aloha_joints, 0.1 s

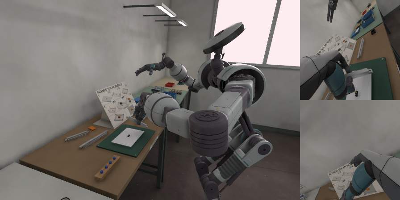R joints 24 65 30 138 -115 60 -80, 609 -338 1165, 49 76 -43, 82 -57 -9, 119, tips 21 -14 152, 30 130 154, 6 130 155. L joints 108 57 -88 126 68 -39 -5, 630 59 910, 29 -10 -95, -25 95 -17, 5, tips 24 -39 133, 27 -74 135, 8 -56 78. Torso joints 397. Camera 549 1076 1385, 0 -95 -30, -100 -1 4
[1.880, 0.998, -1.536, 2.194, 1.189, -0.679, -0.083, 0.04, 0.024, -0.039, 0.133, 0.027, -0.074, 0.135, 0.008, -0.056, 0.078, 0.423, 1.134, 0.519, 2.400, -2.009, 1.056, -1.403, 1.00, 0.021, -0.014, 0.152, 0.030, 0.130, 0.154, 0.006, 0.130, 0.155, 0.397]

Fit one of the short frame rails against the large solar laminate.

[1.909, 1.025, -1.558, 2.077, 1.536, -0.667, -0.532, 0.00, 0.025, -0.046, 0.130, 0.028, -0.067, 0.132, 0.009, -0.056, 0.079, 0.424, 1.136, 0.517, 2.400, -2.010, 1.056, -1.402, 1.00, 0.021, -0.014, 0.152, 0.030, 0.130, 0.154, 0.006, 0.130, 0.155, 0.396]
